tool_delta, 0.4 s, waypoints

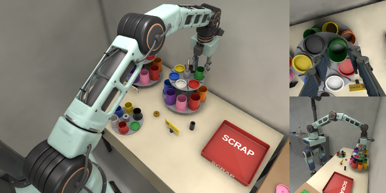R 220 675 694, 7 100 7, 73 0 -68, 41. Base. Camera 905, -5 78 62, 100 6 0

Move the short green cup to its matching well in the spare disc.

R500500497500500500499 B500500500
